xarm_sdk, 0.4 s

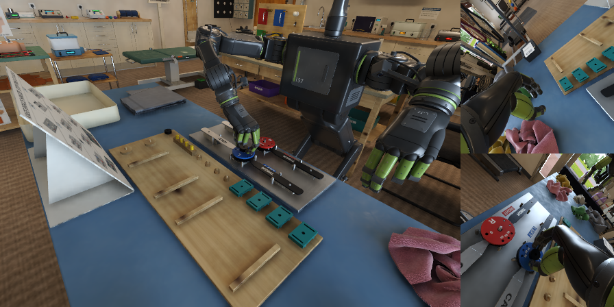R 454 28 64, 0 -1 -100, -14 99 -1, 26, tips 15 25 124, 24 66 125, 6 67 125, -10 43 56, -22 42 50. L 478 392 181, 0 1 -100, -100 -1 0, 24, tips 15 -27 125, 24 -67 125, 6 -67 125, -10 -40 66, -21 -39 60. Base. Camera 906 456 440, -57 -62 -55, -76 65 4
right.set_servo_cartesian([453.9, 27.7, 63.9, -179.5, 0.0, -172.0])
right.set_gripper_position(233)
right.move_thumb(14.8, 25.3, 124.2)
right.move_index(24.1, 66.3, 125.1)
right.move_middle(6.4, 67.0, 124.8)
right.move_ring(-10.1, 43.2, 55.8)
right.move_little(-22.0, 42.0, 50.5)
left.set_servo_cartesian([477.5, 392.4, 180.8, -180.0, 0.4, -89.5])
left.set_gripper_position(214)
left.move_thumb(14.9, -27.4, 124.7)
left.move_index(23.6, -66.6, 125.4)
left.move_middle(6.0, -66.5, 125.4)
left.move_ring(-9.8, -40.2, 66.1)
left.move_little(-21.2, -39.1, 59.7)
base.move(0.0, 0.0, 0.0)

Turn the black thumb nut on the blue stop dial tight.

right.set_servo_cartesian([453.8, 27.8, 64.6, -179.8, -0.3, -121.2])
right.set_gripper_position(295)
right.move_thumb(15.0, 23.1, 124.3)
right.move_index(24.2, 71.0, 125.3)
right.move_middle(6.4, 70.8, 125.0)
right.move_ring(-10.0, 41.0, 63.7)
right.move_little(-21.1, 40.0, 56.2)
left.set_servo_cartesian([479.4, 391.8, 180.3, -180.1, 0.4, -89.6])
left.set_gripper_position(215)
left.move_thumb(15.1, -26.7, 124.4)
left.move_index(23.8, -66.5, 124.6)
left.move_middle(6.0, -66.9, 124.9)
left.move_ring(-9.9, -39.5, 66.0)
left.move_little(-20.6, -39.1, 59.3)
